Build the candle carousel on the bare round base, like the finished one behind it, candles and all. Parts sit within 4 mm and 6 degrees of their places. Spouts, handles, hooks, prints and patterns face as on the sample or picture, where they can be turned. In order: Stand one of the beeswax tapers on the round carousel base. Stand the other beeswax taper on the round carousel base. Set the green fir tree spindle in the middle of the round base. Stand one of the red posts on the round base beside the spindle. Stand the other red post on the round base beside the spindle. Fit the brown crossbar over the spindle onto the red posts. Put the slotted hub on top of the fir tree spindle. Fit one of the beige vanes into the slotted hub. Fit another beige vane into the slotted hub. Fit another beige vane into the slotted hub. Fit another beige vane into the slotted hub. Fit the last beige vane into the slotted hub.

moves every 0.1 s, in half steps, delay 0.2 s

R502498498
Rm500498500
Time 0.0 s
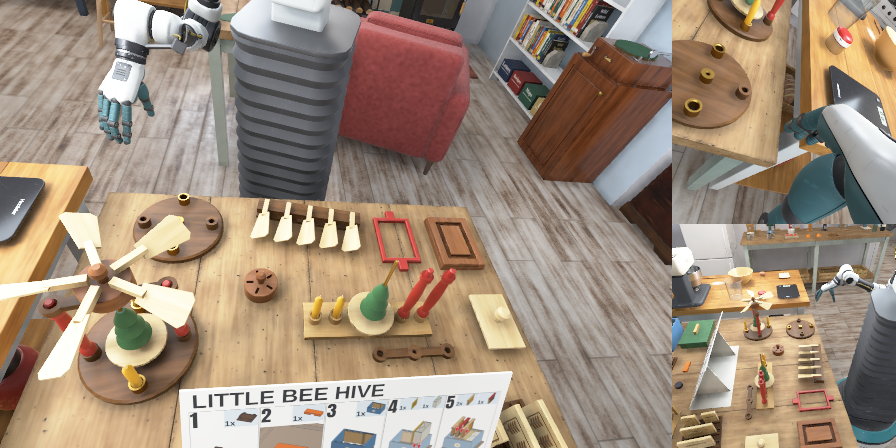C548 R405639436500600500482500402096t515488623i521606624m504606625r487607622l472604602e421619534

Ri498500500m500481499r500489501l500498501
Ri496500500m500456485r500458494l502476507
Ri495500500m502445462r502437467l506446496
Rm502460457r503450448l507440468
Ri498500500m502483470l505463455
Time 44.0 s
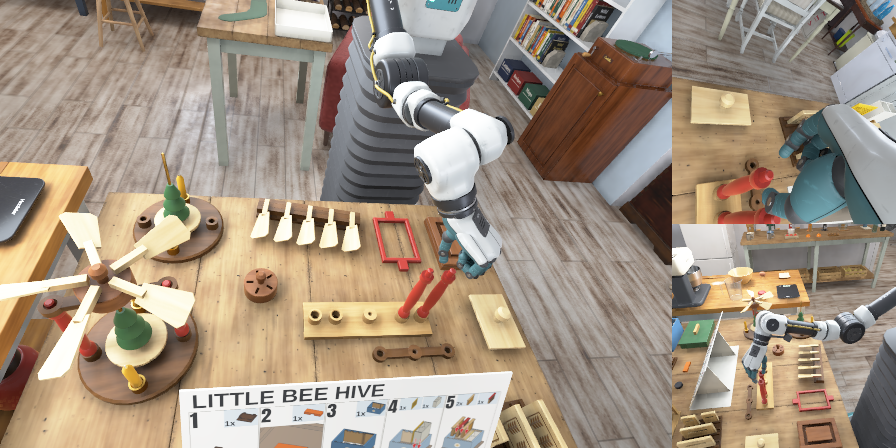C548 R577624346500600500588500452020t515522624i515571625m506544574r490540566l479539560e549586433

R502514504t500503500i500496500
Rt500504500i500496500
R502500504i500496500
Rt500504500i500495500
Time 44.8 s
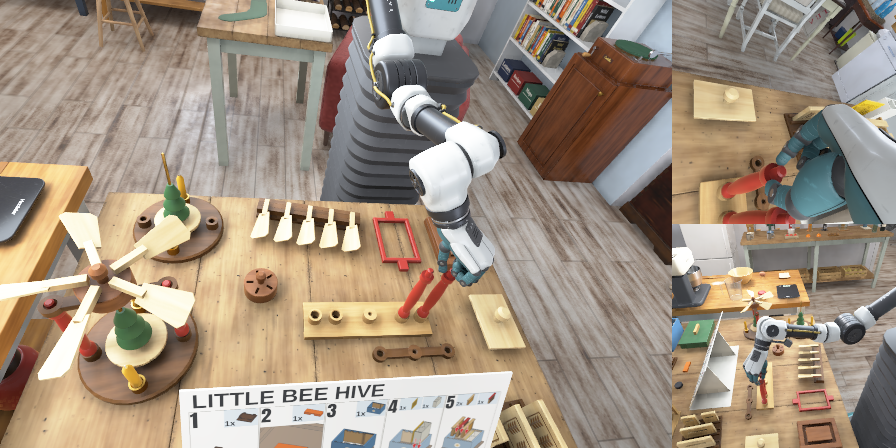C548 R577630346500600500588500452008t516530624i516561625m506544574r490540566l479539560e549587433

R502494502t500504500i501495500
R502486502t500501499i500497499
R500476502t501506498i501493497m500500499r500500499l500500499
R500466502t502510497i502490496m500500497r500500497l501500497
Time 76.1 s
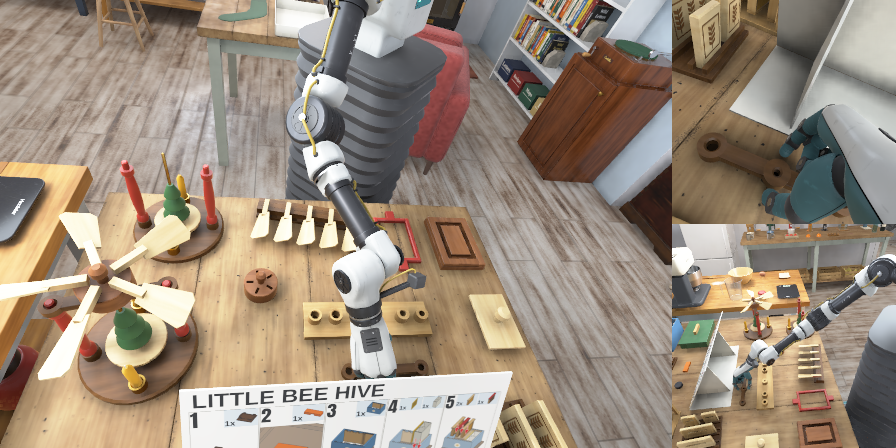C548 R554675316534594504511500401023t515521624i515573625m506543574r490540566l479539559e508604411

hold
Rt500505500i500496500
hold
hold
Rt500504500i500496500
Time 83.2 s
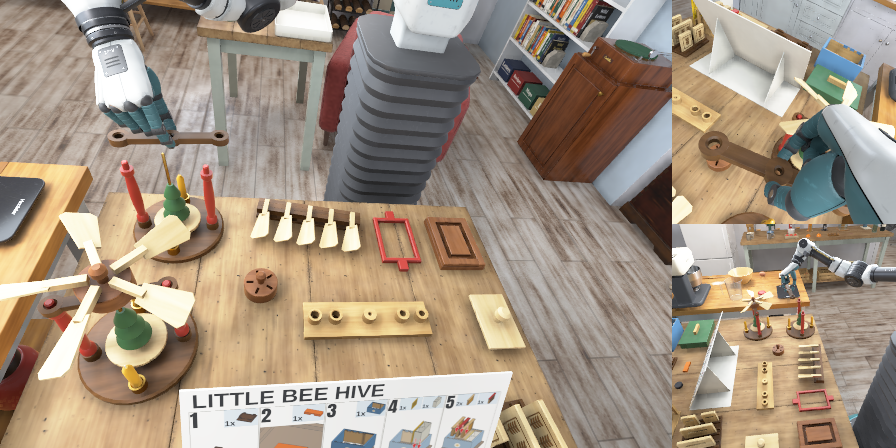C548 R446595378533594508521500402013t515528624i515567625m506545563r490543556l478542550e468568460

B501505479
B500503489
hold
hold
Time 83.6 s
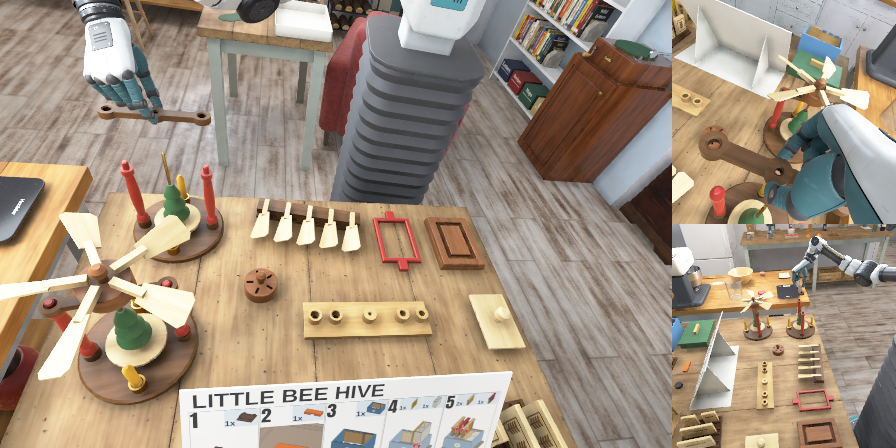C548 R437595391534594504512500401013t515528624i515567625m506545563r490543556l478542550e467568471

hold
hold
hold
R504496504
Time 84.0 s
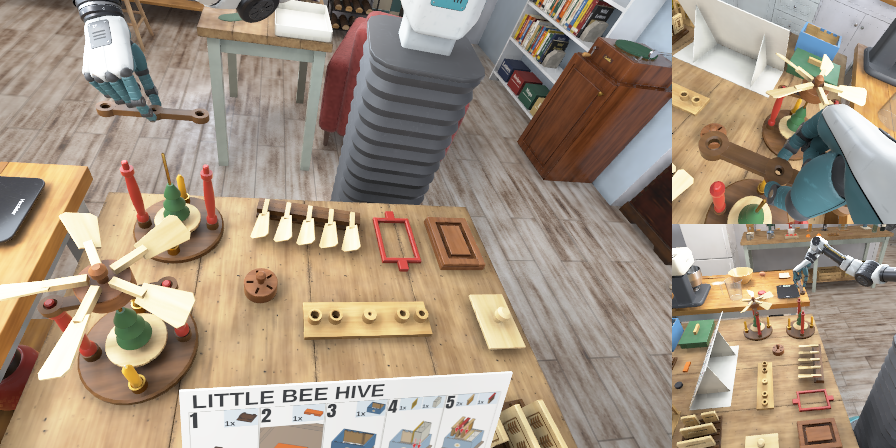C548 R436595392534594504511500401013t515528624i515567625m506545563r490543556l478542550e467568472

R504508504e500508496
R504526504e500526496
R504544504e500542498
R504546502e498546498
R502536502e498542498
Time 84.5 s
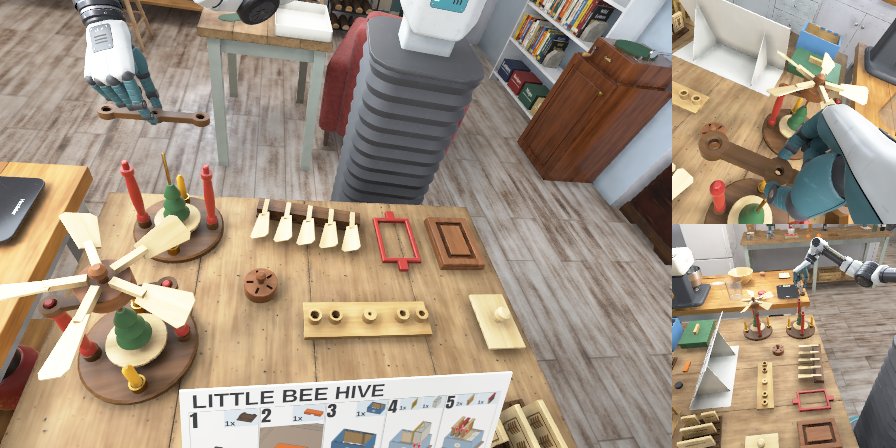C548 R437598392534594504511500401013t515528624i515567625m506545563r490543556l478542550e467570472

R502520504e498532498
R504502504
R504492504
hold
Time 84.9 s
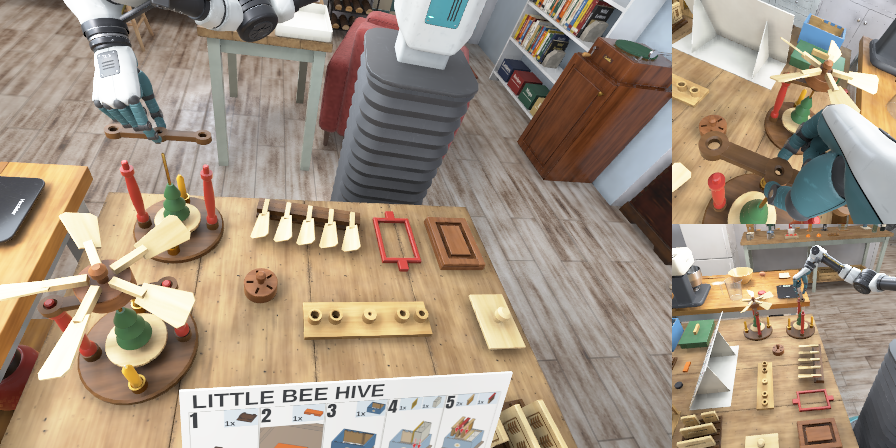C548 R437607391534594504511500401013t515528624i515567625m506545563r490543556l478542550e467579472

hold
hold
R502504506
R500510508
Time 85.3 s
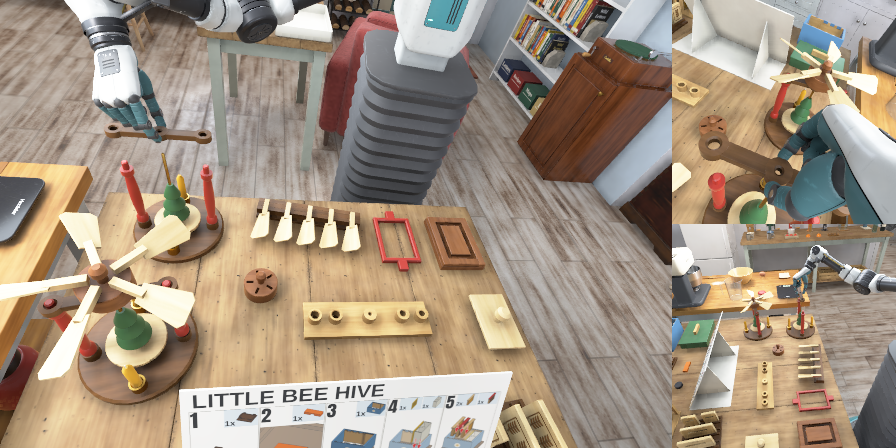C548 R437606392534594504511500401013t515528624i515567625m506545563r490543556l478542550e467579472

R498514510
R498516510
R500516508
R500514508
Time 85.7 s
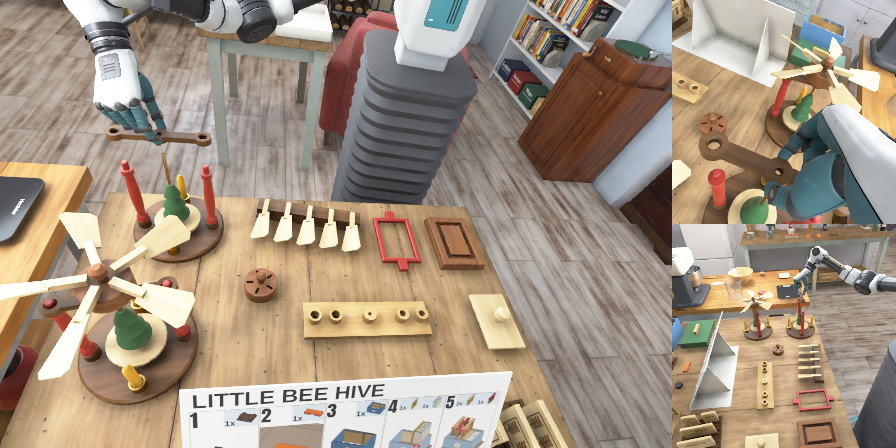C548 R436608392534594504511500401013t515528624i515567625m506545563r490543556l478542550e467580473

hold
hold
hold
R504502504
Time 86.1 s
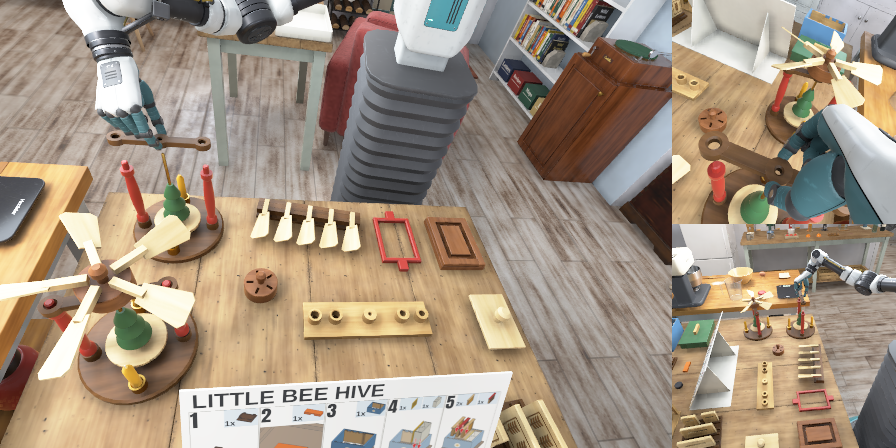C548 R435612393534594504511500401013t515528624i515567625m506545563r490543556l478542550e466581474

R502510504498502500500
R502520502
R502524502498500498500
R504524502
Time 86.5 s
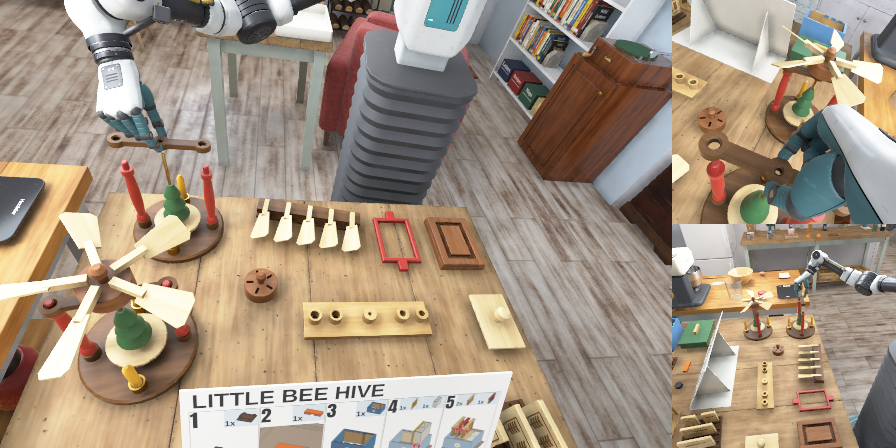C548 R435613393534594503511500401013t515528624i515567625m506545563r490543556l478542550e466581475

R504520502498500500500
R504518504t500508498i501491498
R504518504
R506520504
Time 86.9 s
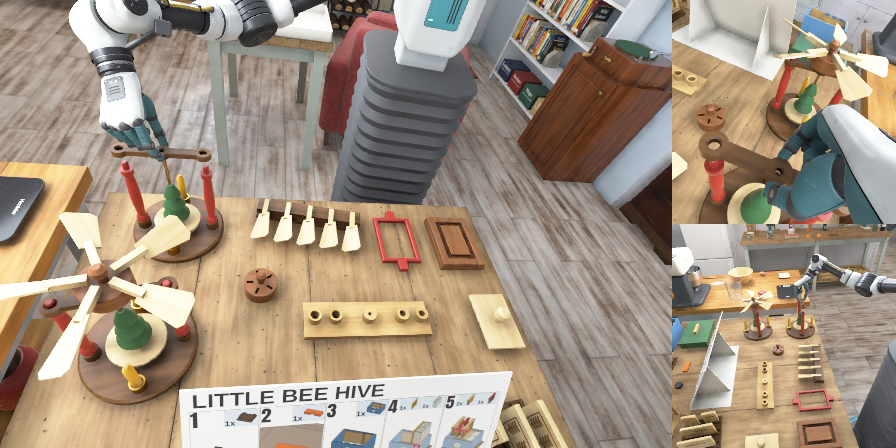C548 R435619393535594503511499401013t515528624i515567625m506545563r490543556l478542550e467583475

R506520504
R504516504
R504512504
R504508504
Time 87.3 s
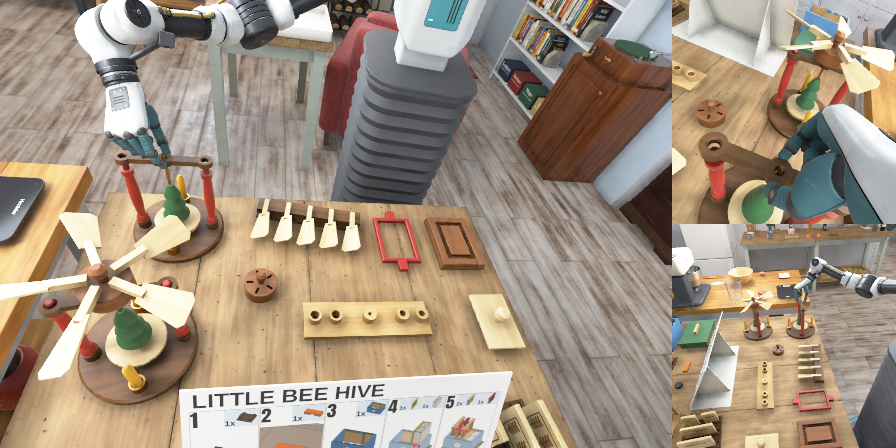C548 R435623393535594503511499401013t515528624i515567625m506545563r490543556l478542550e467584475

R504506504
Rt501509498
Rt501508498
hold
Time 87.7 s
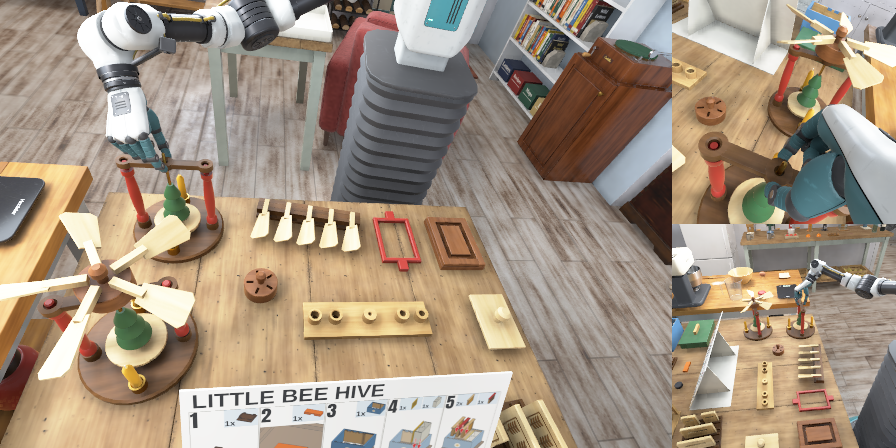C548 R435626393535594502511499401013t515528624i515567625m506545563r490543556l478542550e468585475

hold
Rt500504499i500496499
R504494504t500501500i500500501
Rt500498500i500502500
Rt500496500i500504500
Rt500491500i500507499m500500502r500499502l500499501
Rt500493500m500499506r500497503l501498505
Ri500503500r500498506l501499504
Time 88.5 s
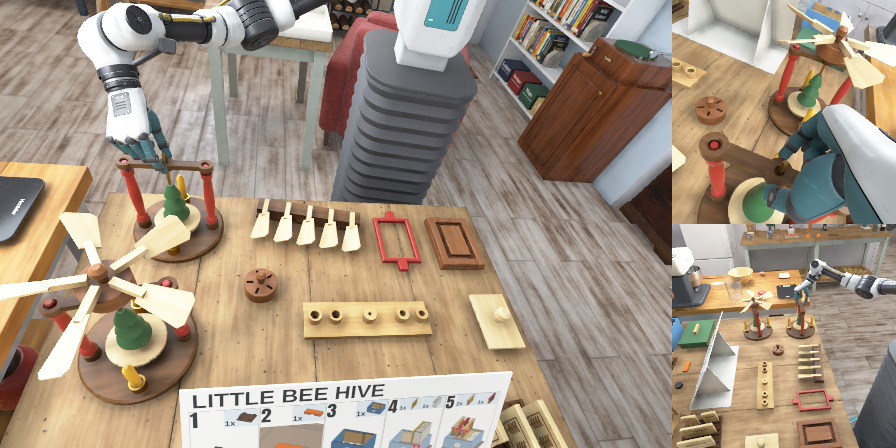C548 R435626393535594502511499401019t515524624i515570626m506545563r490543556l478542550e468585475

Rm500500506r500499504l501498504
Rm500499505l500499504
R502494502m500499505r500500502l500499504
Rm500500502r500500502
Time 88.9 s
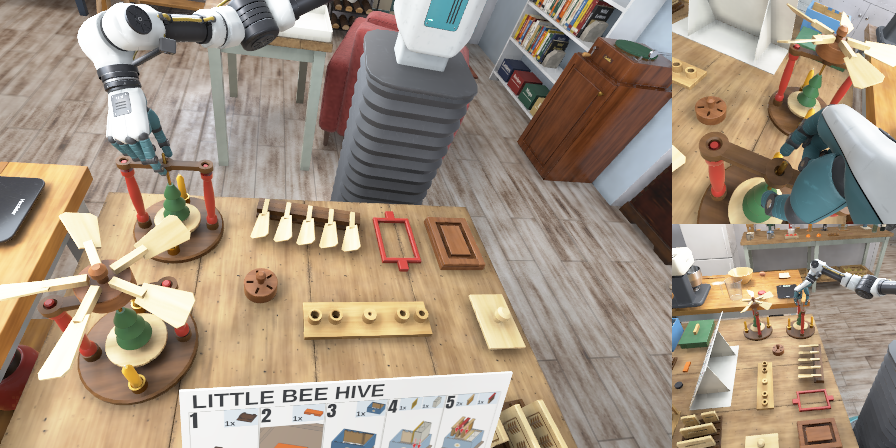C548 R435626393535594503511499401026t515519624i515575625m506545570r490540561l479539556e468585475

Rm500500502r500500502
R504496504m500500501r500500502l501500501
Rr500500502
Rr500500502
R504492504
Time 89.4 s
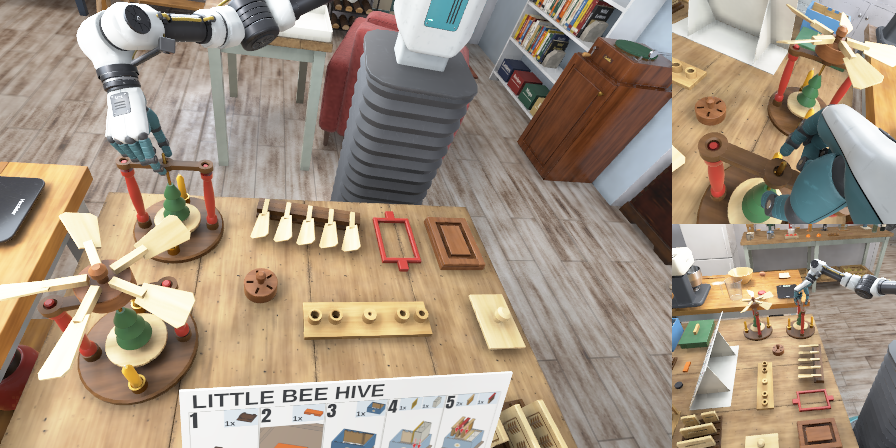C548 R435626393535594503511499401026t515518624i515575625m506543574r490540564l479539559e468585475

R504484504500498502500
R504472502500496506500
R504458498498490514500
R506458494497482524500
R506466486495474532500
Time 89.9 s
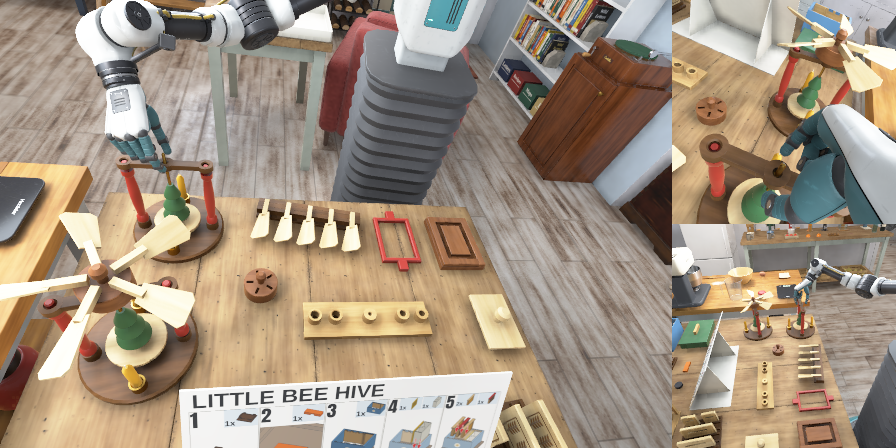C548 R435623393533594503512499401026t515518624i515575625m506543574r490540566l479539560e467584475

R508486480493472536500
R505506476493476534500
R504518480493482526500
R504516484494488516500
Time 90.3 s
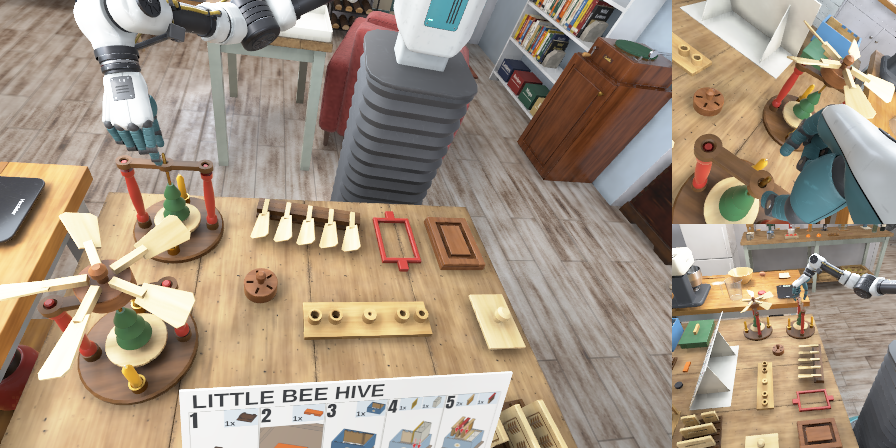C548 R435618390513599503527499404026t515518624i515575625m506543574r490540566l479539560e469584473

R504512492
R504508498
R502510502
R502514504
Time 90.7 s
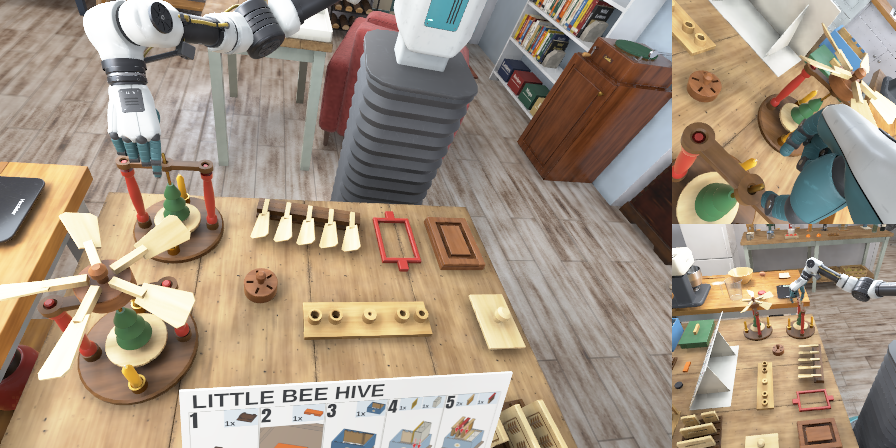C548 R435622386501600500536500407026t515518624i515575625m506543574r490540566l479539560e471587470

R504520502
R504520502
R504522504t500501500
R504530504500500500500
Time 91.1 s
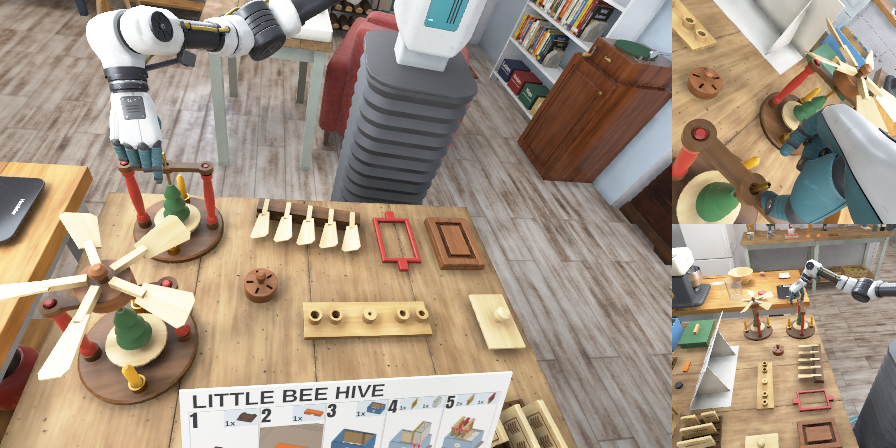C548 R435625386501600500536500407026t515518624i515575625m506543574r490540566l479539560e472588470

R502536502
R502540500
Rt501499501
R504540498t501499501
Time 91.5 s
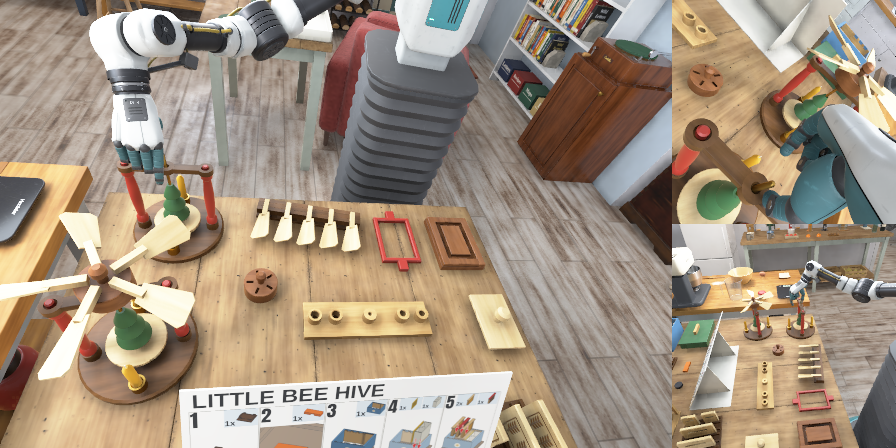C548 R435626387499600500536500407025t514519624i515575625m506543574r490540566l479539560e473588469

R504532498
R504520500t501498502
R504504500
R504490500t502498502
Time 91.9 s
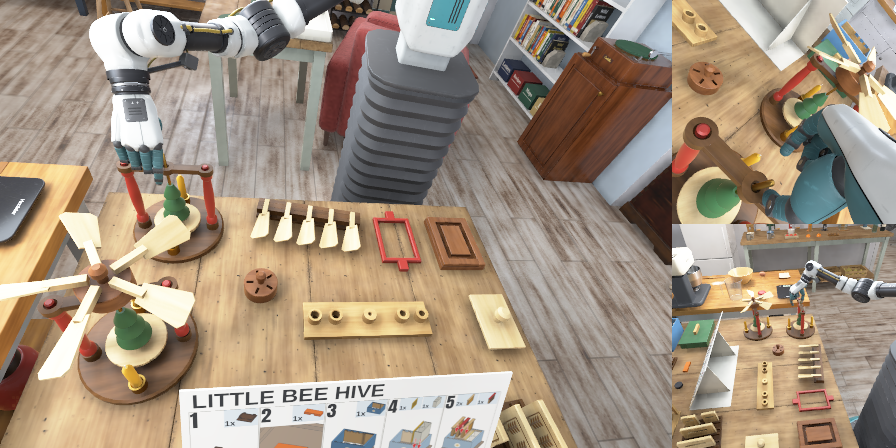C548 R434626387499600501536501407024t514520623i515575625m506543574r490540566l479539560e473587468

R506484500
R506484502t501498500
Rt499500499
Rt499501499
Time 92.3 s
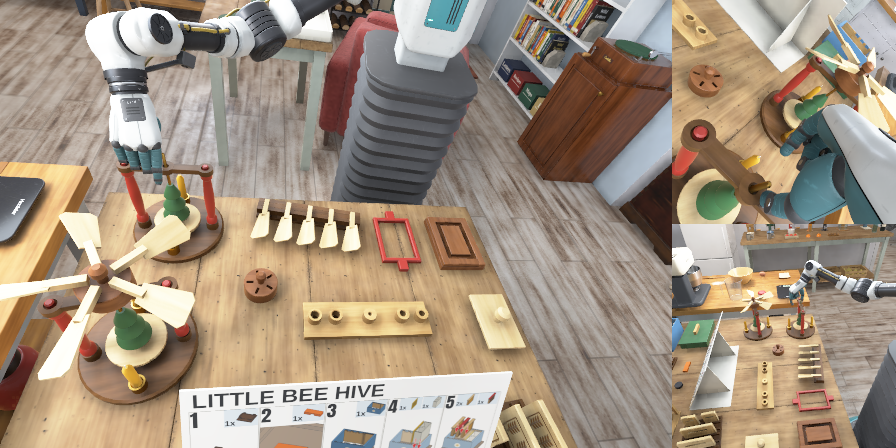C548 R434625386500600501536501407026t516518626i515575625m506543574r490540566l479539560e472587469

hold
R502494502t499497500i500503500
R502486502t500497500
R502476502
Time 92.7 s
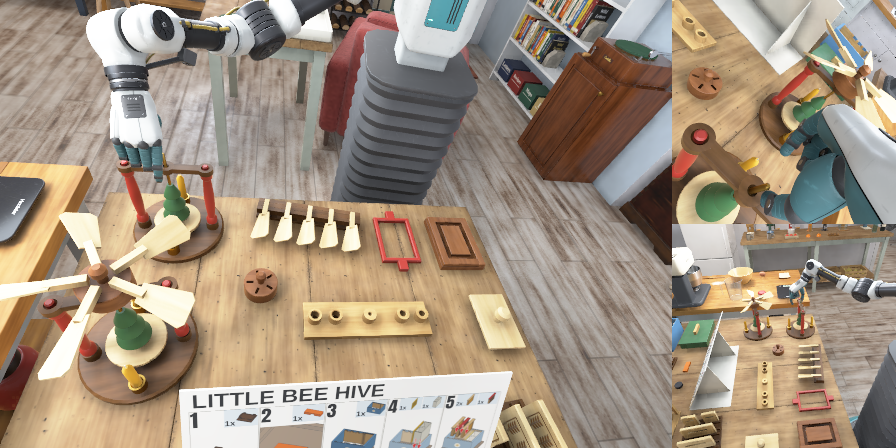C548 R435624386500600500536500407026t515519625i515575625m506543574r490540566l479539560e472587470

R504458502
R510446500500502500500
R522450494
R538466485500504500500
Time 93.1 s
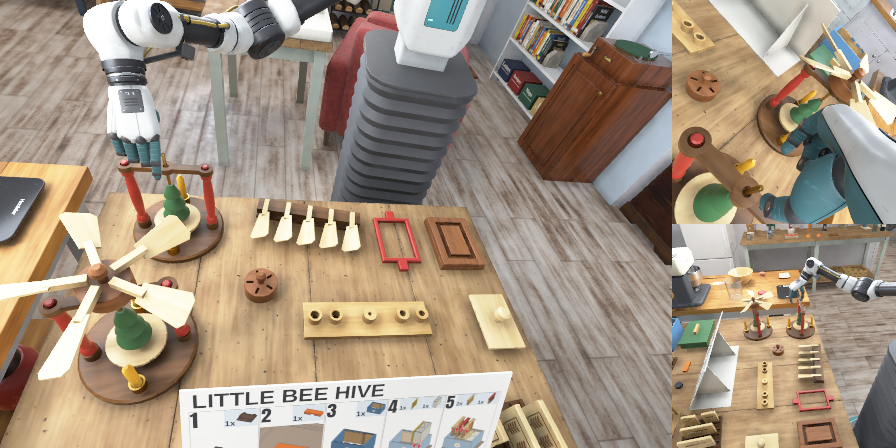C548 R435620386500600500536500407030t515516625i515578625m506544574r490540566l479539560e471586470

R559496473500506500500
R577524466500506502500
R591550460500506502500
R597562458502506500500
